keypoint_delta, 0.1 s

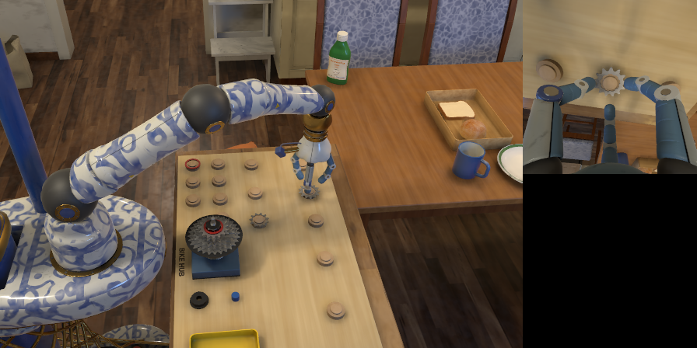R 143 933 1039, -1 100 -1, 23 1 97, 46, tips 0 -31 147, 27 16 146, -27 16 147. Base. Camera 995, 1 66 75, 100 -1 0

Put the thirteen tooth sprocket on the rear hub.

R500504501500500495502500504t500500500i500500500m500501500 B500500500
